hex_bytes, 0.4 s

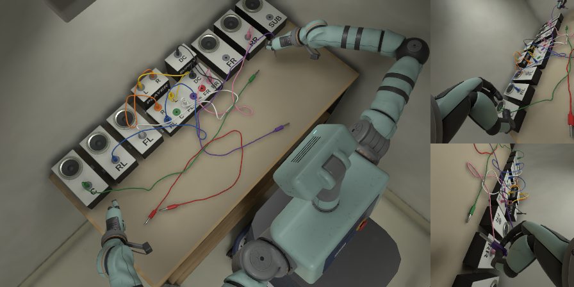R 208 1288 843, -16 81 57, -96 0 -28, 3, tips 15 28 91, 15 48 92, 5 38 53. L -276 1189 206, -8 97 25, 30 26 -92, 12, tips 14 -22 90, 14 -57 91, 6 -36 62. Base. Camera 1421, 0 94 34, 100 0 0

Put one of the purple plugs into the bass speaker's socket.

5BF68D9439A856B9D9FFF80E81D7D980D7DA7DA800800800800800800800800800D96800800800800800800800800800800800800
